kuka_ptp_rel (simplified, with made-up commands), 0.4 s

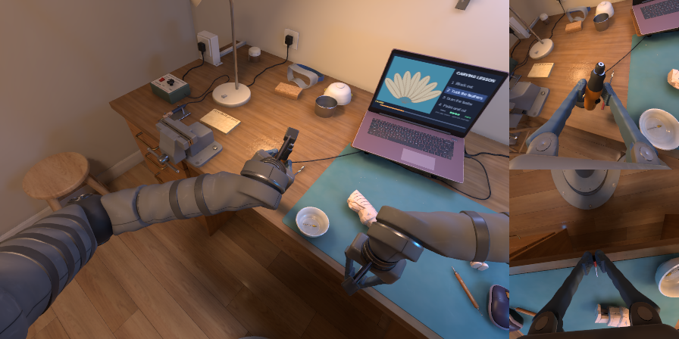R joints 70 57 -107 133 -148 88 -88, 314 -221 13, 0 0 -100, 58 82 0, 5. L joints 49 20 -73 116 36 -104 -107, 564 -25 154, 79 -16 -59, -45 -81 -37, 31. Camera 97 6 663, 64 5 -76, 8 -100 0

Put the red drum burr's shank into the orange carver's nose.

R: PTP_REL {A1 0.61, A2 0.16, A3 0.22, A4 0.67, A5 0.40, A6 0.64, A7 -0.08}
R: GRIP(3.4)
L: PTP_REL {A1 -0.33, A2 -0.10, A3 0.71, A4 0.01, A5 0.55, A6 0.44, A7 0.77}
L: GRIP(0.4)
